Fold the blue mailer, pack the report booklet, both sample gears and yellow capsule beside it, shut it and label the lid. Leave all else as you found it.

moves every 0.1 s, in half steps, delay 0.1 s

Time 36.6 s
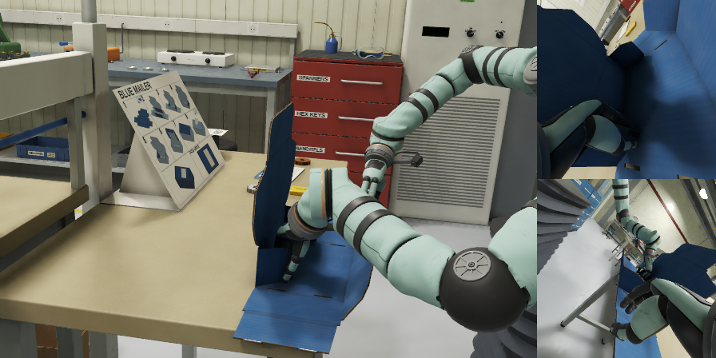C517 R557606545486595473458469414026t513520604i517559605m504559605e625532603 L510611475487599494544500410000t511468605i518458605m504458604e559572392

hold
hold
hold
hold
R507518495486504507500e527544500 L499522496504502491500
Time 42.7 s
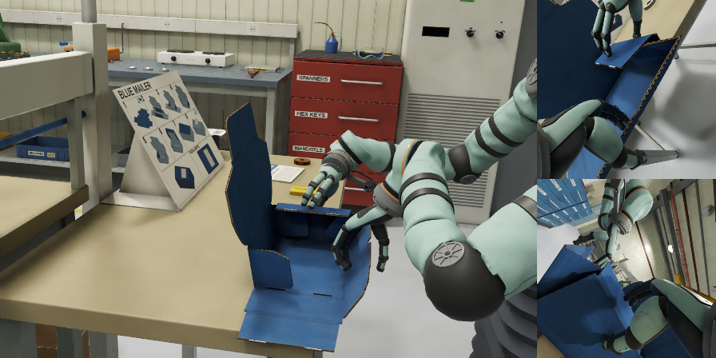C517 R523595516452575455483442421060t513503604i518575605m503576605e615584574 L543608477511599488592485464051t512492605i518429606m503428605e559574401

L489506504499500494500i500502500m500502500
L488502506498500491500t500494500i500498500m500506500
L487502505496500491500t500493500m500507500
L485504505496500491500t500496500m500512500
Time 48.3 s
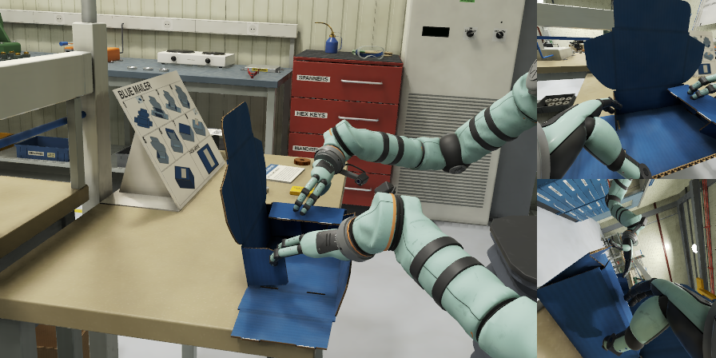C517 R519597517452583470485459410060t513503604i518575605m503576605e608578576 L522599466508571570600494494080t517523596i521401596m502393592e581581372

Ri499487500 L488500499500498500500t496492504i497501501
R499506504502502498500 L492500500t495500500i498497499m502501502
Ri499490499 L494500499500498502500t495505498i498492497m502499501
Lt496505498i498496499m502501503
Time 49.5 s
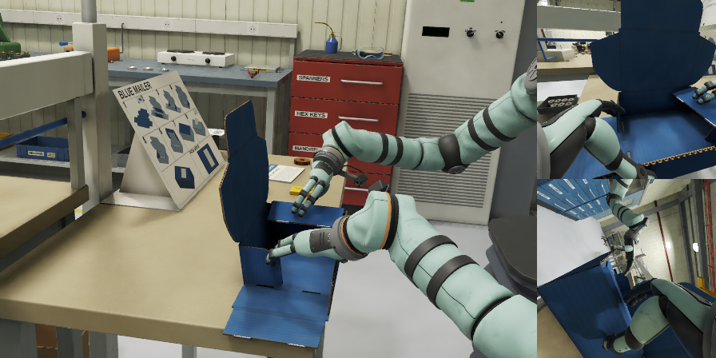C517 R518597518452583471484460410059t513503604i517572605m503576605e608578576 L520599466506571570600495496080t513511601i520406600m502398597e580581373

Lt500494502i498504502m502507503
Ri502497500 L502500500t500493502i498504502m502508503
Ri502497500 Lt501491502i498505502m502508503
Ri502498500 Lt501490502i498506502m501509503
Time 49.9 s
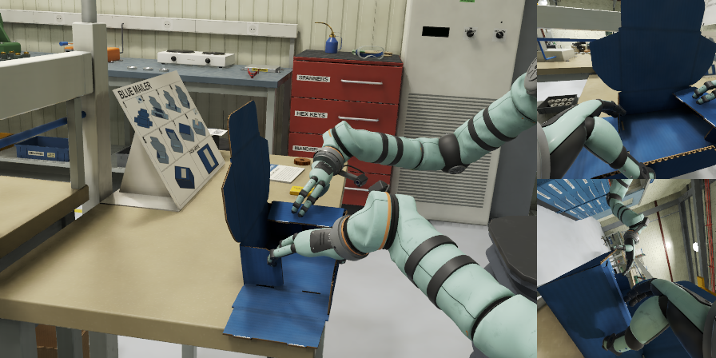C517 R518597518452583471484460410059t513503604i518573606m503576605e608578576 L520599466506571570600495496080t512508603i519410602m502400599e580581372

Lt500494501i498502501m501507503
Ri502498500 Lt500493502i498503502m501510505
Ri502499500 Lt500497501i499500501m501507504
L500502502500500498500t501500501i499498500
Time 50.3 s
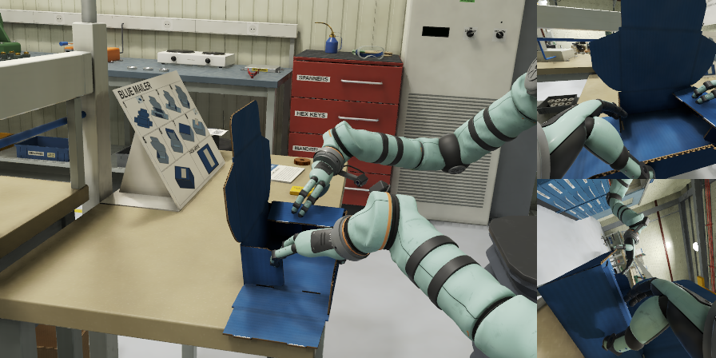C517 R518597518452583472484460410059t513503604i518574605m503576605e608578576 L520599466506571570600495496080t512507603i519415604m502404602e580581372

L500504502501500496500t501501500i498496499m502505502
L500506500499500494500t501501500m502504502
Ri501499500 L500506500t500501500i498495499
Ri501499501 L500506502t500500501i497496499m501505502
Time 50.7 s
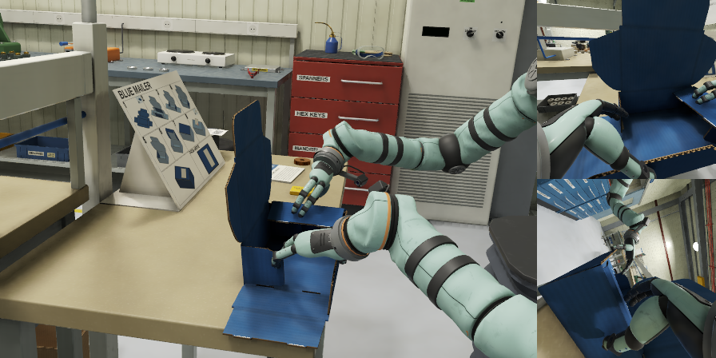C517 R518598518452583472484460410060t513503604i518574605m503576605e608578576 L520599466507571570600494496080t513509603i520415605m502405603e580581372

R502502500
Ri501499501 L498506502
Li497496499
L500504502501500496500t500498501
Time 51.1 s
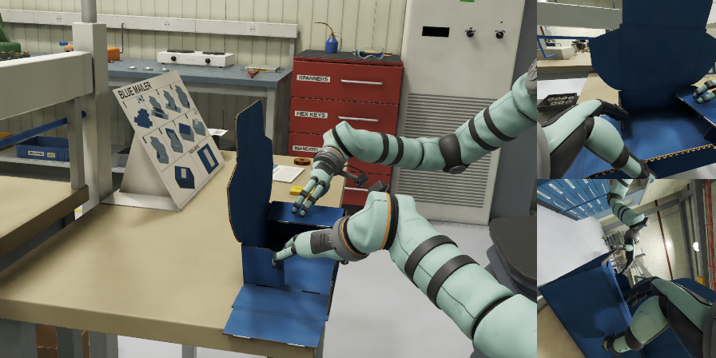C517 R518598518452583472484460410060t513503604i518575606m503576605e608578576 L520600466507571570600493496080t512511603i520415605m502405603e580581373

Ri501500500
hold
hold
R498510502520506501500t500506500i500503499m500496500
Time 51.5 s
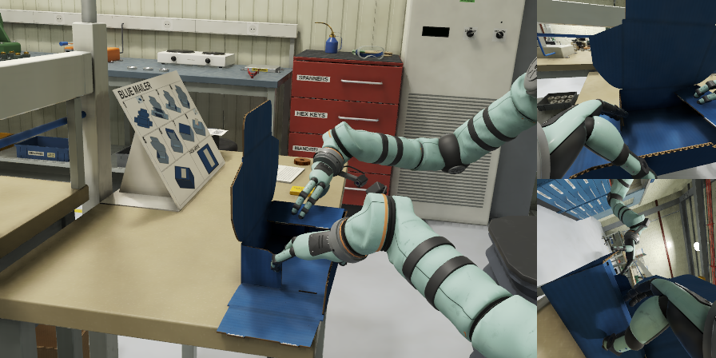C517 R518598518452583472484460410060t513503604i519575606m503576605e608578576 L520600466508571570600492496080t512511603i520414605m501405603e580581373

R493520503540512503500t500510500i499503499m500490500
R497522503539508501500t500513500m500488500
R501520506531504497500t500512500i499500500m500488500
R502516509528502496500t500511500m501502500
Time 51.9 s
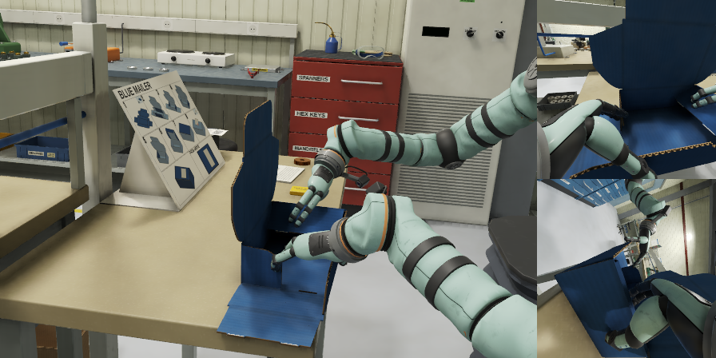C517 R517602519451587495479483404048t513513604i518578605m503568605e605575578 L520600466508571570600492496080t513511603i520414605m501405603e580581373

R504512509527500498500t500504500i500493501m501499500
R504512509527500500500
R504508509524500501500t500501499i500492500m500494499
R505502507503500505500t500502499
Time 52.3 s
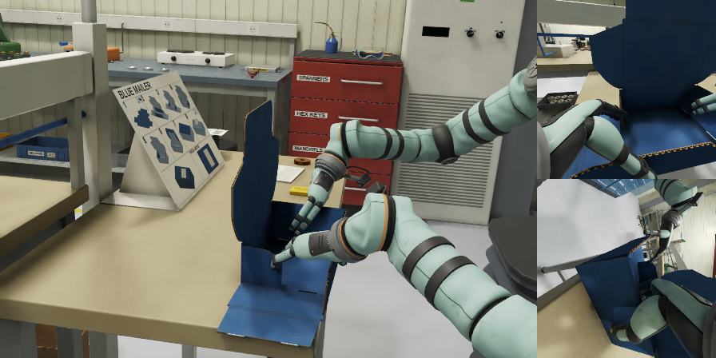C517 R518606522451586513479503402039t513519604i518573606m504567605e603573578 L520600466508571570600492496080t513511603i520414605m501405603e580581373

R506498508478500507500t500503500i500496500
R506498510465500508500t500503500i500497500m500496500
R506496510463500510500i500497500m500496500
R504496509462500512500t501504499i500496499m500495499
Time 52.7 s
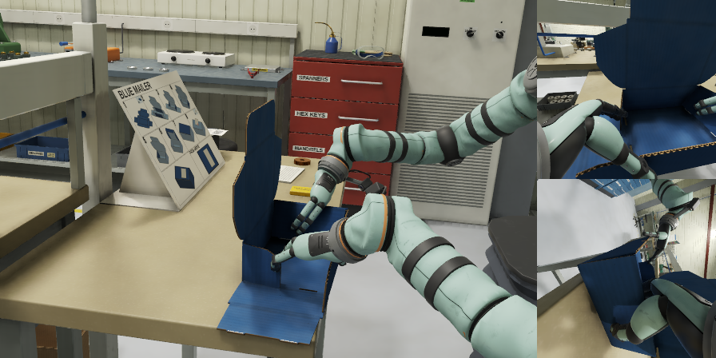C517 R519606523447585500479487403033t513521604i518569606m503564605e610576580 L520600466508571570600492496080t513511603i520413605m502405604e580581373

R504496509465500510500t501506499i500495500m500494499
R503498507478502505500t501507499i500495500m500493499
R502498502491502502500t500508499m500492499
Rt500509498i500495499m500492498
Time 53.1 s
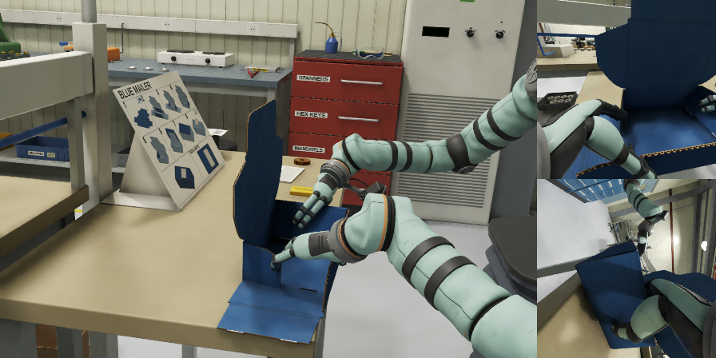C517 R519605524442580484480467408027t513524604i518565605m503562605e615579579 L520600466508571570600492496080t513511603i520413605m502405604e580581373

Rt501510497i500495499m500491498
Rt502512497i500494499m500491498
Rt502512497m500491498
Rt502513497i500494499
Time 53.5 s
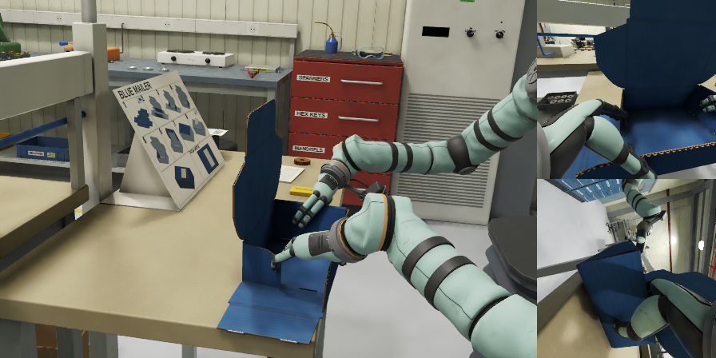C517 R519605524442580483480466408020t512527603i518559605m503558605e615579579 L520600466508571570600492496080t512511603i520413605m502405604e580581373

Rt502514496i500494499m500491497
R502496498491500502500t502515495i500493498m501490497
R502496500487500503500t503517494i500492498
R500496500491500504500t503518494i499492498m501489496
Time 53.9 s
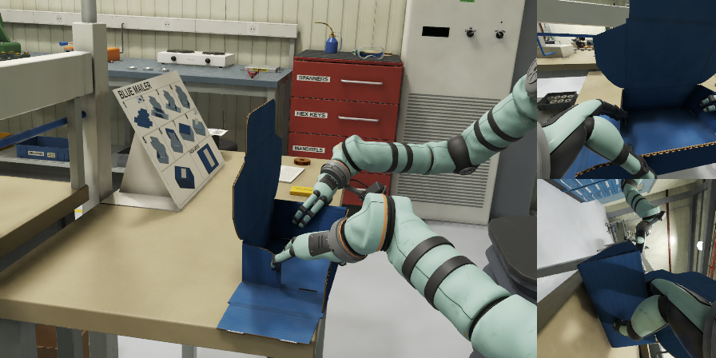C517 R519605524442579480480462410018t512527603i518558604m504558606e616580578 L520600466508571570600492496080t512511603i520413605m502405604e580581373

Ri499491498m500488496
Rt504519493
R502498498498500500500t504520492i500490497m500487495
hold
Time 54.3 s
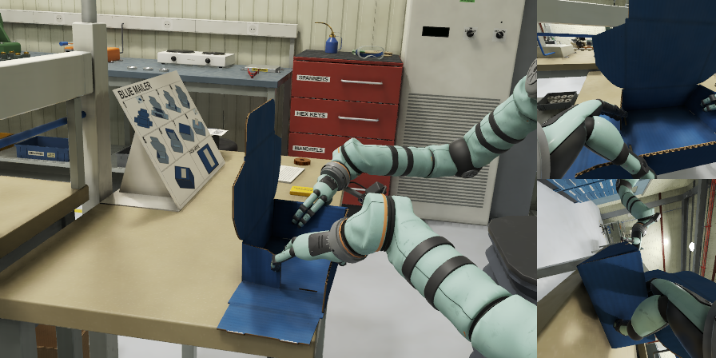C517 R519605524441578478480460411018t512528603i518558605m504558606e616581578 L520600466508571570600492496080t512511603i520413605m502405604e580581373

Rt505522491i500488496m500486494
hold
Rt505524490i499487496
R502494498
R505494497t505526489i499486496m500485494
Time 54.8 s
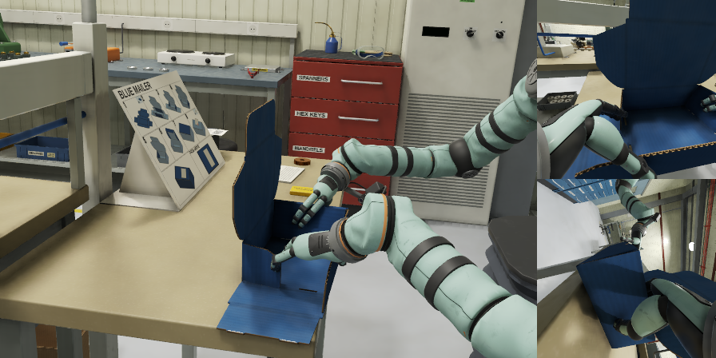C517 R519605524441578478480460411017t512528603i518558604m504558606e616581578 L520600466508571570600492496080t512511603i520413605m502405604e580581373

Rt506526488
Rt506527487i499485495m500484493
hold
Rt507529486i499484495m501483493
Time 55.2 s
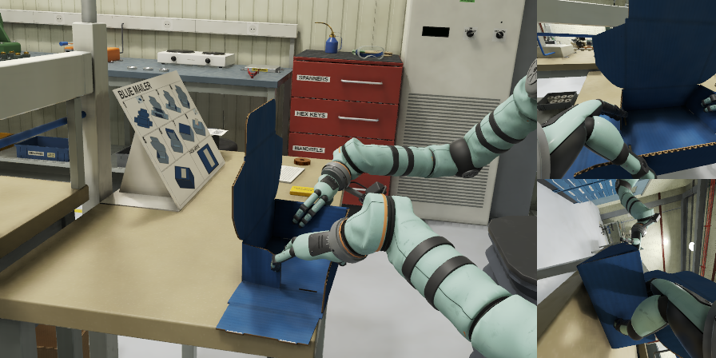C517 R519605524441578478480460411017t512528603i517558605m503558606e616581578 L520600466508571570600492496080t512511603i520413605m502405604e580581373

Rt507529485i500483494m501483492
hold
Rt507531484i500482494m501482492
Rt507531483i499481493
hold
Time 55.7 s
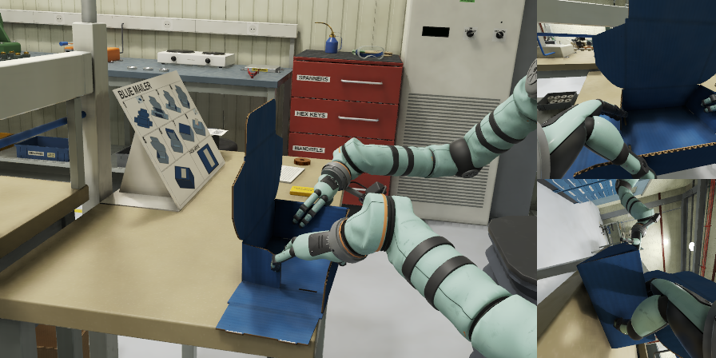C517 R519605524441578478480460411016t512529603i519557605m504558606e616581578 L520600466508571570600492496080t512511603i520413605m502405604e580581373

Rt507533481i498480492m500481491
hold
Rt507534480i499479491m500480490
hold
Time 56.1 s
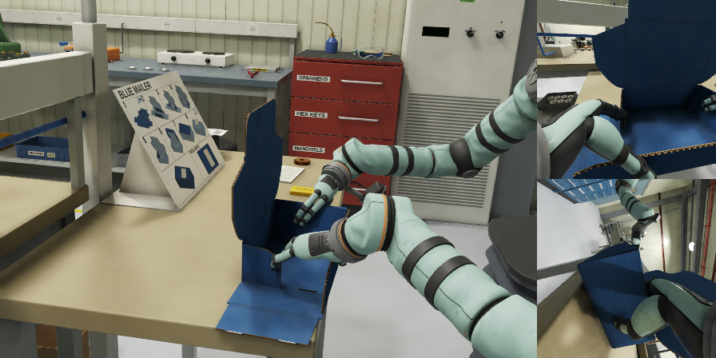C517 R519605524441578478480460411015t512529603i517556604m504557606e616581578 L520600466508571570600492496080t512511603i520413605m502405604e580581373

hold
hold
Rt506534480i498483494
hold
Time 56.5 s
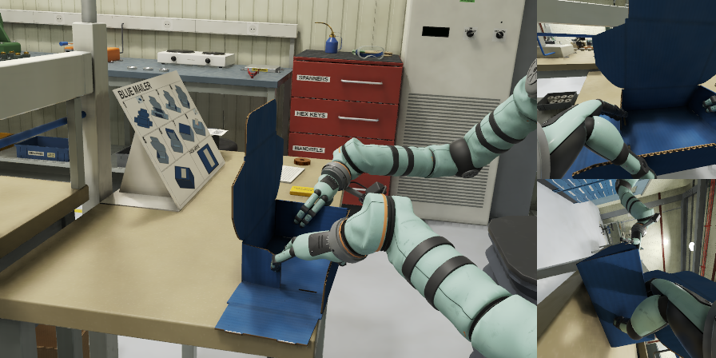C517 R519605524441578478480460411011t514530603i518553603m505554605e616581578 L520600466508571570600492496080t512511603i520413605m501405604e580581373

R502496498496500501500
R502496498489500504500
R502496500487500503500
R502494500491500502500
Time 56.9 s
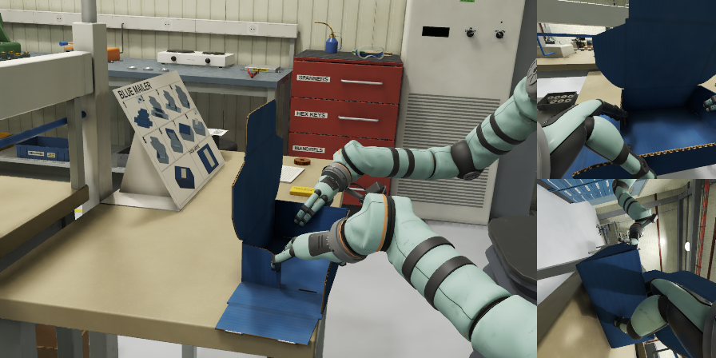C517 R519605524440576475480455413011t513529603i517552603m505554604e617582577 L520600466508571570600492496080t512511603i520413605m501405604e580581373

hold
Rt508535479i500486494
hold
hold
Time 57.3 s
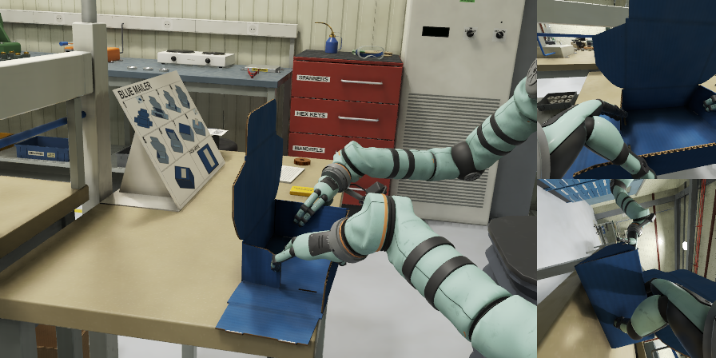C517 R519605524440576475480455413011t513529603i517552603m505554604e618582577 L520600466508571570600492496080t512511603i520413605m501405604e580581373

hold
R501504494519496496500t507532482i500488496m499485493
R500512490541496491500t506526487i501493498m499488494
R500518490545498490500t505520491i501496499m499490495
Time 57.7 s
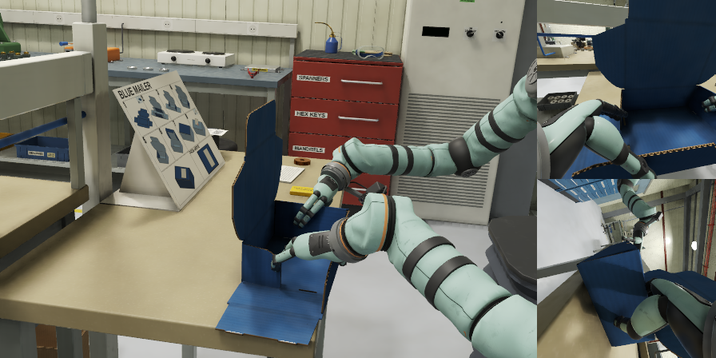C517 R519606524443581487480470407010t513530603i517553604m504553604e614578580 L520600466508571570600492496080t512510603i520413605m501405604e580581373

R500524492543500489500t505516493i501498499m500491496
R497528493537500492500t505513495i500499499m500493497
R497532493526500494500t502512496i500497499m500495500
R499532496515500495500t502511497i500497500m500496500
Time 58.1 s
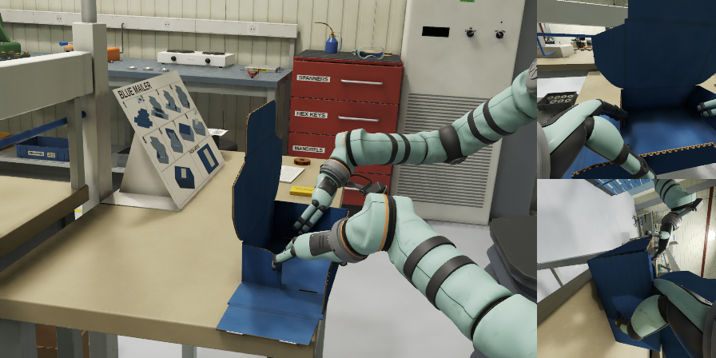C517 R519608523447584509478497402012t512530603i518555603m503553603e607574580 L520600466508571570600492496080t512510603i520413605m501405604e580581373

R498534498507500495500t502511497i500498500
R498534500t503510497
Ri500499500
Rm501497500
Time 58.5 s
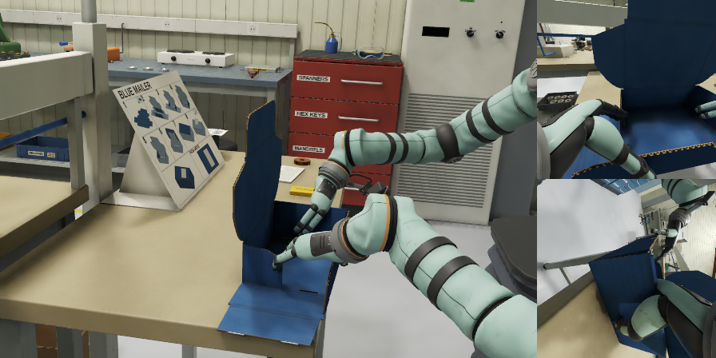C517 R519609523450586511478500402013t510528603i518554604m503553604e605573579 L520600466508571570600492496080t512510603i520413605m501405604e580581373

Rt504511497
R499528504t504510497
R499522504i500499500m500497499
R497516503e512516492
R497518503
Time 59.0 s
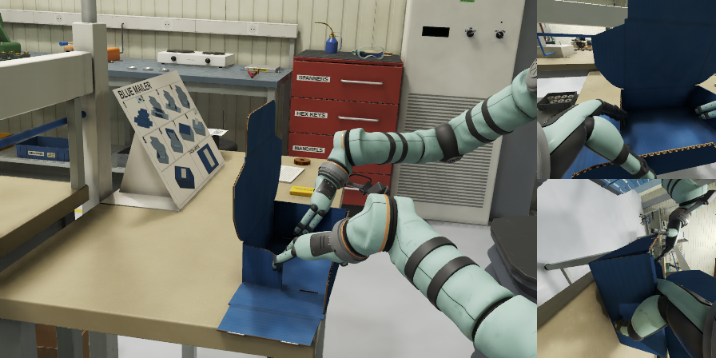C517 R519609523450586512478500402014t510528603i518555604m503553605e605573579 L520600466508571570600492496080t512511603i520413605m501405604e580581373

R499522504
R499528504
R499532504
R499532504
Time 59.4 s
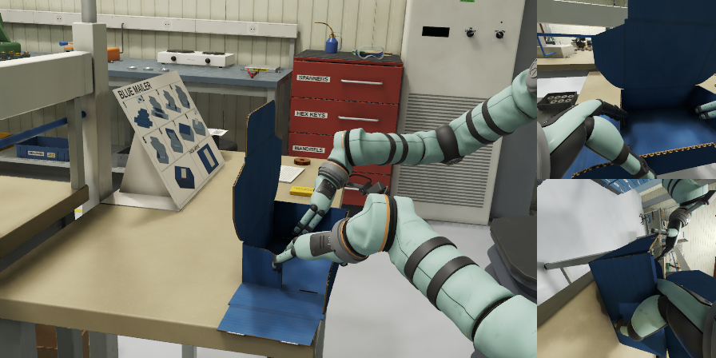C517 R519609523450586512478500402014t510528603i518555604m503553605e605574578 L520600466508571570600492496080t512511603i520413605m501405604e580581373

hold
hold
R501520506499498506500t505520492i500493497m501494497
R501506506494500507500t507532483i499484493m501489495
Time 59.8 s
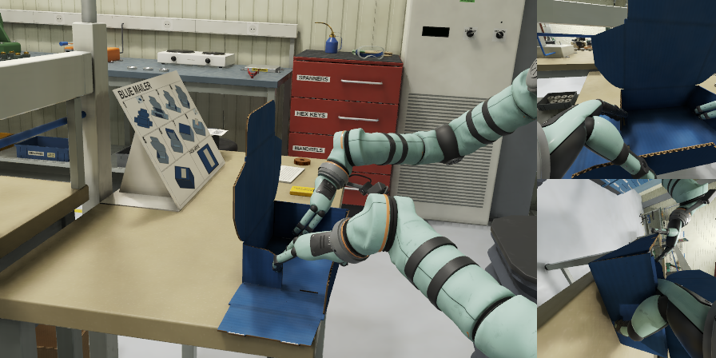C517 R519609523451586511478500402013t510528603i518555604m503553604e605574579 L520600466508571570600492496080t512511603i520413605m501405604e580581373

R503496507494500509500t508536479i499481491m501488494
R505486505492498508500t508537479i499481492m500486494
R505486503486498507500t507537478
R506490499482498508500i501487495m500489496
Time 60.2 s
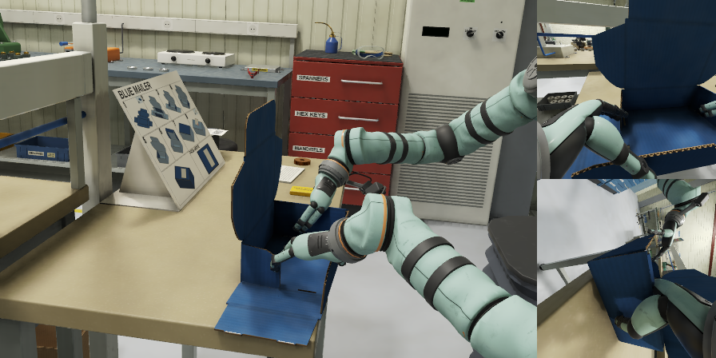C517 R519608524449586507477494403003t512531603i516547602m503548603e607574580 L519600466508571570600492496080t512511603i520414605m501406604e580581373

R504492499482498508500t506536478
R504494501482498508500t506536477
R504496501480496508500
R504494499482496508500i498489495
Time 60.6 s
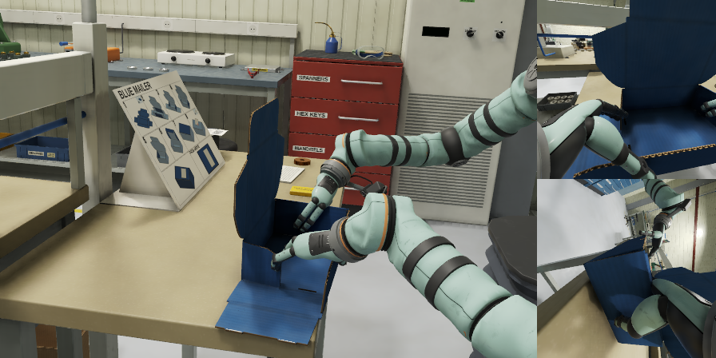C517 R519607524446584498476482404004t512530603i519546602m504547604e611575581 L520600466508571570600493496080t512511603i520414605m502406604e580581373

R504494499487496505500t505535479i498491495m500491495
Rt504533481i498492496
R500498498497498503500t504530483
Ri500492496m500490495
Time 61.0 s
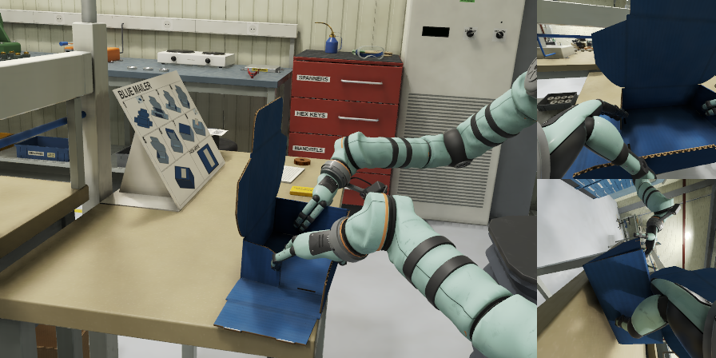C517 R519607524445583493477477405004t511532603i517548603m504549605e612576581 L520600466508571570600493496080t512511603i520414605m502405604e580581373

R503496497t504529484
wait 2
R503506497516498500500t504526486i500494497m501491495
R503514495532498495500t503522490i500497499m501493496
R503520495532498495500t502518492i500499499m501493496
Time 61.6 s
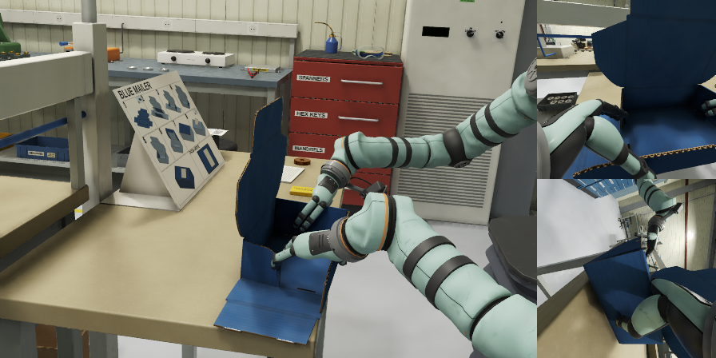C517 R519607524447585500477485404004t511533603i518549603m503550605e609574581 L520600466508571570600493496080t512511603i520414605m501405604e580581373

R502526498525500498500t501514494m500493496
R502526500514500501500t503513495m500495498 L500498500
R502532500t504512496i500498500
R502532502t504511496i500499500m500496499
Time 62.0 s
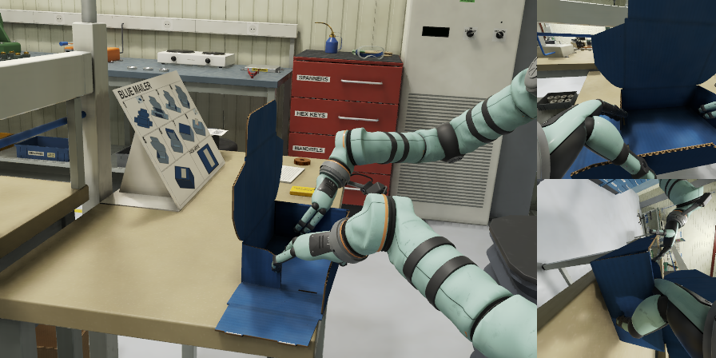C517 R520609523450586511477499403005t510533603i518550603m503550604e606573580 L520600466508571570600492496080t512511603i520413605m501405604e580581373

Rt504511496
hold
Rt504510497i499500500m501497499
hold
R501522504
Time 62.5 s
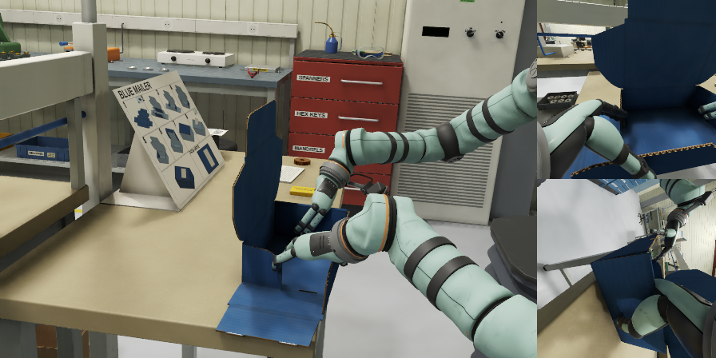C517 R520609523451586511477499403006t510532603i517550603m504549605e606573580 L520600466508571570600492496080t512511603i520413605m501405604e580581373

R501516504 L500498502
R505516503505496507500t504510497 L512498501500496500500
R512516501503492507500t503507498m500498499 L527498500500494500500
R516516500503490505500t501502499m500499499 L533498499500492498500t501498501i498499500m502506502
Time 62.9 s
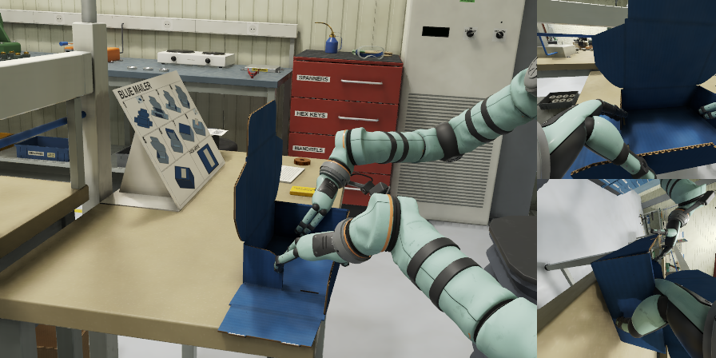C517 R520609523450586510479500402006t510532603i517551603m504550605e606572581 L522600465506571570600492499080t512510603i520413605m501405604e582582373

R518516500503490505500t500499500i500501500m500500499 L531498499500492498500t501500500i498498499m502504501
R514510501t500498500m500501500 L520498501t500503499i498495498m502505501
R509506504t500498500i500502500m500502500 L508498502t500507497i499490495m502496496
R503506505501498506500t500498500i500503500m500503500 Lt500507497i499488495m502499499
